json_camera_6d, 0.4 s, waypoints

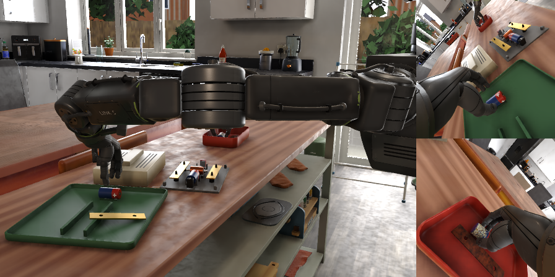R 47 -10 1420, -2 97 24, -98 -6 19, 19, tips 13 24 104, 20 55 105, 5 55 105, -9 36 47, -18 35 43. L -213 84 880, -1 97 24, -13 23 -96, 36, tips 12 -15 104, 20 -63 105, 5 -64 105, -9 -34 56, -18 -33 50. Camera 346, 1 -97 -23
{"right": {"position": [0.047, -0.010, 1.420], "rotation": [-0.195, 0.228, -0.954, -0.981, -0.062, 0.186], "gripper": 0.019, "thumb": [0.013, 0.024, 0.104], "index": [0.020, 0.055, 0.105], "middle": [0.005, 0.055, 0.105], "ring": [-0.009, 0.036, 0.047], "little": [-0.018, 0.035, 0.043]}, "left": {"position": [-0.213, 0.084, 0.880], "rotation": [0.991, 0.037, -0.128, -0.133, 0.234, -0.963], "gripper": 0.036, "thumb": [0.012, -0.015, 0.104], "index": [0.020, -0.063, 0.105], "middle": [0.005, -0.064, 0.105], "ring": [-0.009, -0.034, 0.056], "little": [-0.018, -0.033, 0.050]}}

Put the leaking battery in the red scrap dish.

{"right": {"position": [0.046, -0.010, 1.420], "rotation": [-0.181, 0.228, -0.957, -0.983, -0.051, 0.174], "gripper": 0.024, "thumb": [0.013, 0.022, 0.105], "index": [0.020, 0.059, 0.105], "middle": [0.005, 0.059, 0.105], "ring": [-0.008, 0.035, 0.048], "little": [-0.017, 0.034, 0.044]}, "left": {"position": [-0.213, 0.084, 0.880], "rotation": [0.993, 0.032, -0.113, -0.118, 0.229, -0.966], "gripper": 0.036, "thumb": [0.013, -0.015, 0.104], "index": [0.020, -0.064, 0.106], "middle": [0.005, -0.064, 0.105], "ring": [-0.009, -0.034, 0.055], "little": [-0.018, -0.033, 0.050]}}
